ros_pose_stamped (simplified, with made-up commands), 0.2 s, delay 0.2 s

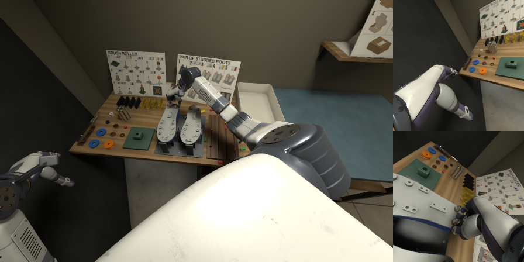R 627 -315 134, 0 -2 -100, 83 56 -1, 11, tips 14 28 125, 15 65 125, 6 43 73, -10 40 66, -21 39 60. L 496 197 253, 18 -9 -98, -98 -8 -18, 96, tips 15 12 123, 21 -106 124, 4 -106 125, -13 -107 122, -28 -104 102. Base. Head -40 54. Camera 106 -47 672, 45 -37 -81, -64 -77 0
right_pose: {position: {x: 0.6273, y: -0.3152, z: 0.1342}, orientation: {x: 0.468, y: 0.884, z: -0.009, w: 0.002}}
right_gripper: {position: 0.0108}
right_thumb: {thumb_x: 0.0143, thumb_y: 0.0281, thumb_z: 0.1249}
right_index: {index_x: 0.0150, index_y: 0.0649, index_z: 0.1253}
right_middle: {middle_x: 0.0064, middle_y: 0.0429, middle_z: 0.0727}
right_ring: {ring_x: -0.0099, ring_y: 0.0400, ring_z: 0.0661}
right_little: {little_x: -0.0215, little_y: 0.0393, little_z: 0.0597}
left_pose: {position: {x: 0.4963, y: 0.1971, z: 0.2532}, orientation: {x: -0.730, y: 0.676, z: -0.100, w: 0.029}}
left_gripper: {position: 0.0960}
left_thumb: {thumb_x: 0.0151, thumb_y: 0.0120, thumb_z: 0.1231}
left_index: {index_x: 0.0211, index_y: -0.1057, index_z: 0.1242}
left_middle: {middle_x: 0.0040, middle_y: -0.1062, middle_z: 0.1253}
left_ring: {ring_x: -0.0125, ring_y: -0.1069, ring_z: 0.1215}
left_little: {little_x: -0.0281, little_y: -0.1044, little_z: 0.1022}
base: {forward: 0.0000, left: 0.0000, turn_left: 0.000}
head: {pan: -0.690, tilt: 0.948}

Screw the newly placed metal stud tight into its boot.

right_pose: {position: {x: 0.6277, y: -0.3153, z: 0.1352}, orientation: {x: 0.084, y: 0.996, z: -0.002, w: -0.003}}
right_gripper: {position: 0.0106}
right_thumb: {thumb_x: 0.0144, thumb_y: 0.0274, thumb_z: 0.1248}
right_index: {index_x: 0.0149, index_y: 0.0645, index_z: 0.1252}
right_middle: {middle_x: 0.0064, middle_y: 0.0439, middle_z: 0.0747}
right_ring: {ring_x: -0.0099, ring_y: 0.0398, ring_z: 0.0655}
right_little: {little_x: -0.0209, little_y: 0.0396, little_z: 0.0593}
left_pose: {position: {x: 0.4967, y: 0.1975, z: 0.2529}, orientation: {x: -0.730, y: 0.676, z: -0.100, w: 0.028}}
